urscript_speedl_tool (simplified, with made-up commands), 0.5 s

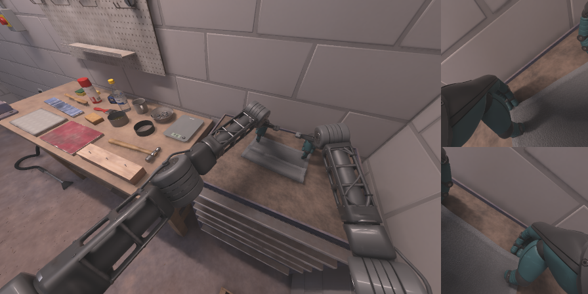R 377 499 432, 0 100 1, 49 -1 87, 36, tips 15 21 124, 21 72 125, 4 72 125, -13 70 122. L 197 499 536, 1 100 1, -49 1 -87, 35, tips 15 -22 124, 21 -71 125, 4 -72 125, -12 -72 121. Base. Head 24 47. Camera 595, 0 73 68, 100 0 0

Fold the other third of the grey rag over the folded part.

right: speedl(in_tool([0.000, -0.012, -0.002, 0.00, 0.00, 0.00]), a=5)
right: rq_move(239)
right: set_thumb([0.001, 0.030, -0.006])
right: set_index([-0.002, -0.019, -0.004])
right: set_middle([0.000, -0.012, -0.003])
right: set_ring([0.000, -0.007, 0.000])
left: speedl(in_tool([-0.001, 0.012, -0.001, 0.00, 0.00, 0.00]), a=5)
left: rq_move(205)
left: set_thumb([-0.001, -0.016, 0.000])
left: set_index([0.000, 0.017, 0.000])
left: set_middle([0.000, 0.021, -0.001])
left: set_ring([0.000, 0.016, 0.000])
set_base([0.000, 0.000, 0.000])
set_head([0.00, 0.00])
